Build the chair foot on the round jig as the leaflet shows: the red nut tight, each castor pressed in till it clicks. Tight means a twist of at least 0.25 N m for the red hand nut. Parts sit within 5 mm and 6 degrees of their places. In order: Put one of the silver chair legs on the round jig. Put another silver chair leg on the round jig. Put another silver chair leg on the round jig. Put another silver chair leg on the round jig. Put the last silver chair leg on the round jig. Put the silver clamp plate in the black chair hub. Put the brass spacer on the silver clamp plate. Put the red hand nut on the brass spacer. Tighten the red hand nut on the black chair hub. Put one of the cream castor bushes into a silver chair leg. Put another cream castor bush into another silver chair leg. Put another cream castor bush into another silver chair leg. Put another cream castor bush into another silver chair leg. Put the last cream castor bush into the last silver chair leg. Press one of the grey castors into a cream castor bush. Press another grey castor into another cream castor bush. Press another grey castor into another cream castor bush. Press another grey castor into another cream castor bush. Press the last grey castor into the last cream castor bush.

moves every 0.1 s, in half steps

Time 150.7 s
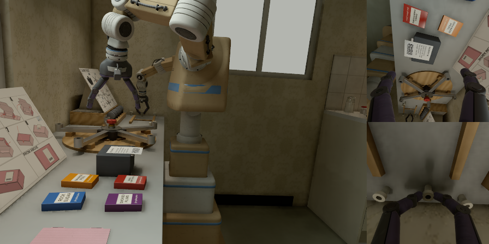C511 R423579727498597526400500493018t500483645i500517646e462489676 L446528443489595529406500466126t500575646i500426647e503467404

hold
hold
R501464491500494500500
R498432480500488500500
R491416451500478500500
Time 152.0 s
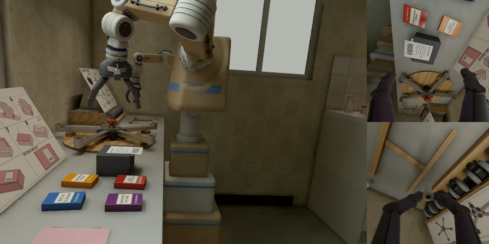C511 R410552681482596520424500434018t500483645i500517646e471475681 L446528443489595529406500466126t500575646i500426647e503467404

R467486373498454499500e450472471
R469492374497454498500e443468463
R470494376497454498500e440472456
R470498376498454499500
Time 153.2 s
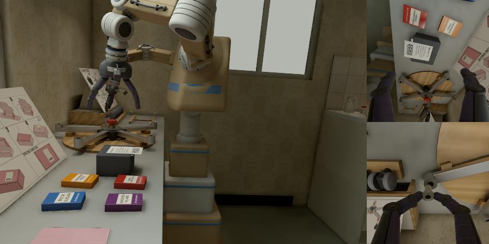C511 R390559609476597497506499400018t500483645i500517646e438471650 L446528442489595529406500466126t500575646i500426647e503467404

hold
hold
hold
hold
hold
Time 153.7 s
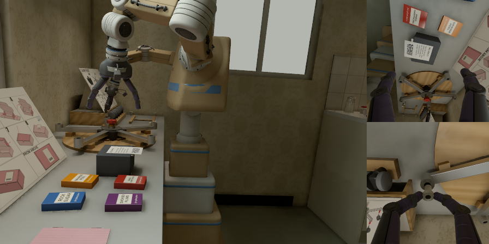C511 R390560609475597497507498400018t500483645i500517646e438472650 L446528442489595529406500466126t500575646i500426647e503467404

R501498505
R503498506
hold
hold
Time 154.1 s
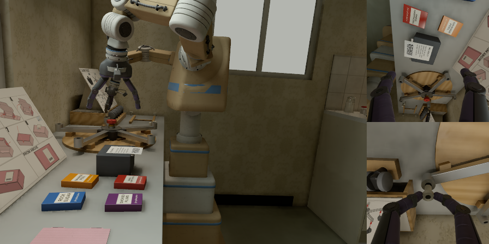C511 R390560609475597497507498400018t500483645i500517646e438472651 L446528442489595529406500466126t500575646i500426647e503467404

hold
R502504501
R502510501
R503514502501498503500
R503512502
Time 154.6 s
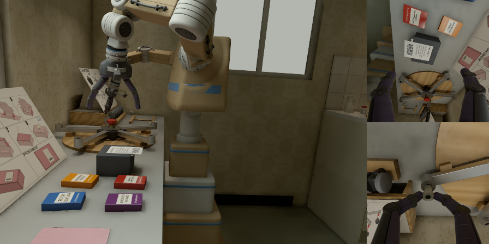C511 R390563609475597497507499400018t500483645i500517646e438473650 L446528442489595529406500466126t500575646i500426647e503467404

R502506501500500500500
hold
hold
R503514502
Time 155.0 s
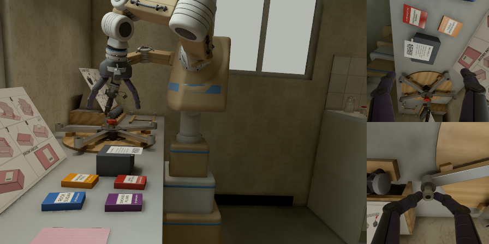C511 R390564609475597497507499400018t500483645i500517646e438474650 L446528442489595529406500466126t500575646i500426647e503467404

R503528502t500506498i500491497
R502522501t500502499i500497499
Rt500499500i500501500
R502504504t500497500i500504501
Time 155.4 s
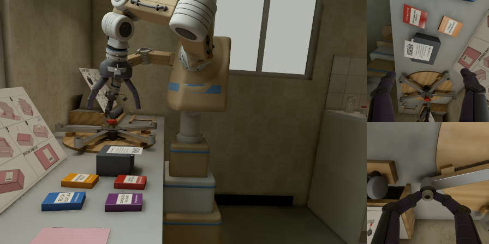C511 R390567609475597497507499400019t500481646i500517645e437476650 L447528442489595529406500466126t500575646i500426647e503467404

Rt500496500i500506501
Rt500494500i500509502
Ri500511502
Ri500512503
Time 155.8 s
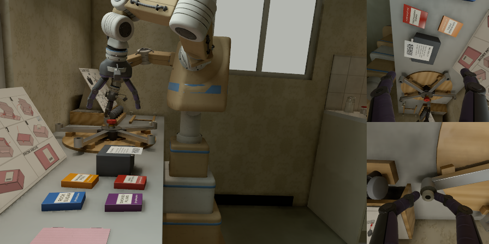C511 R390567609475597497507499400027t500475646i500519644e437476650 L446528442489595529406500466126t500575646i500426647e503467404

Ri500513504
Ri500513504
Ri500504501
Ri500496499
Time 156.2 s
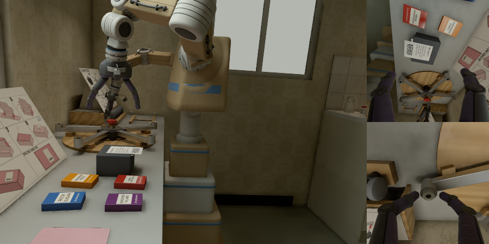C511 R390568609475597497507499400040t500475646i500531648e437477650 L446528442489595529406500466126t500575646i500426647e503467404

hold
R502492504i500497499
R502468513500502500500t500499501i500498500
R504446530502506501500i500499500
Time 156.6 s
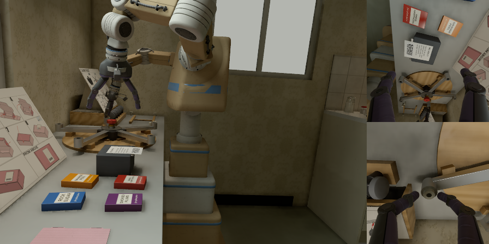C511 R390566610475597497507499400036t500474646i500527647e438475651 L446528442489595529406500466126t500575646i500426647e503467404

R508444567503514502500t500499500
R511456601502520504500e541478553
R514468621504522505500e550484561
R513478625504522505500e554492559
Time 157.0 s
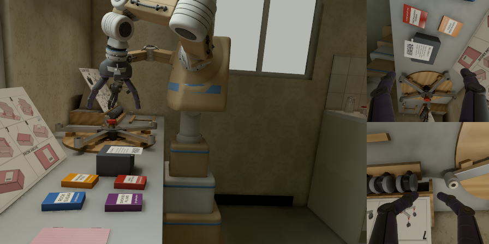C511 R392556629472596503494501400036t500473646i500526647e447470662 L446528442489595529406500466126t500575646i500426647e503467404

R513484625504522505500
R512488627504524505500
R514492628506524506500
R513496630506524506500
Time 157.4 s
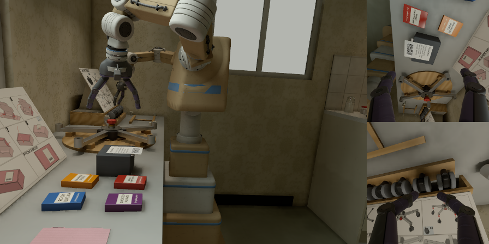C511 R394554655470595510478503403036t500473646i500526647e459472674 L446528442489595529406500466126t500575646i500426647e503467404

R512498627505522507500
R513500623505522507500
R512502624505522507500
R512504624504522509500e532510516
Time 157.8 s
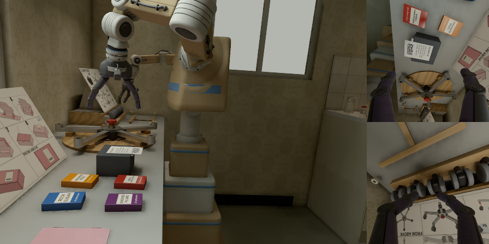C511 R396554682467593517462504407036t500473646i500526647e469476680 L446528443489595529406500466126t500575646i500426647e503467404

R512508627504524509500e525508512
R513512625506524510500
R513516625506522510500
R513520623505520512500
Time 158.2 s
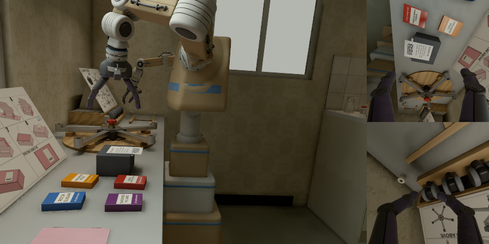C511 R398557709465590525447503415036t500473646i500526647e474478682 L446528443489595529406500466126t500575646i500426647e503467404

R511530617505520512500
R510540607503520511500
R506544575504516509500
R504542546503510506500
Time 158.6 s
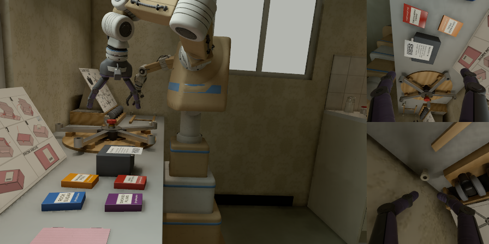C511 R400566731463588531436501423036t500473646i500526647e469484681 L446528443489595529406500466126t500575646i500426647e503467404

R501526519
R499508502
hold
hold
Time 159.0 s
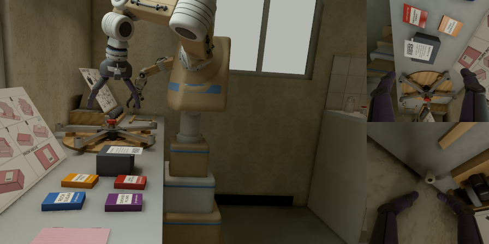C511 R400569734463587532435500424036t500473646i500526647e467486679 L446528443489595529406500466126t500575646i500426647e503467404

hold
hold
R502496497
R501496494
hold
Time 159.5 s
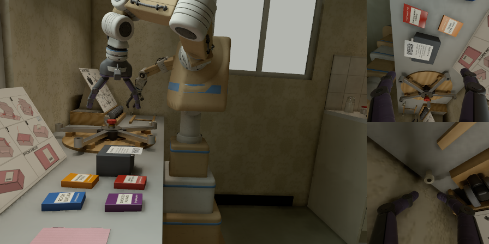C511 R400569733462587532435500424036t500473646i500526647e468486680 L446528443489595529406500466126t500575646i500426647e503467404

hold
hold
R507516492
R510536487
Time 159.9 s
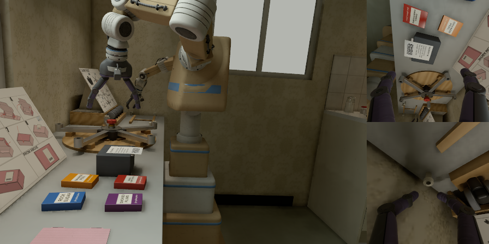C511 R401572732463587532435500424036t500473646i500526647e468487680 L446528443489595529406500466126t500575646i500426647e503467404

R508544491
R503538495
R504524498
hold
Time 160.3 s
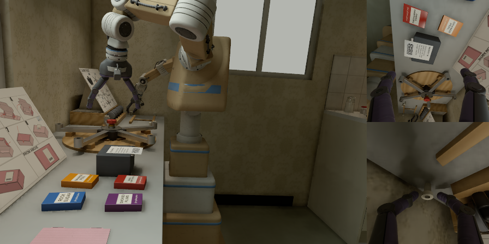C511 R401579731463587532435500424036t500473646i500526647e467491678 L446528443489595529406500466126t500575646i500426647e503467404

hold
Rt500505500i500494500
Rt500511500i500488500
Rt500509500i500492500
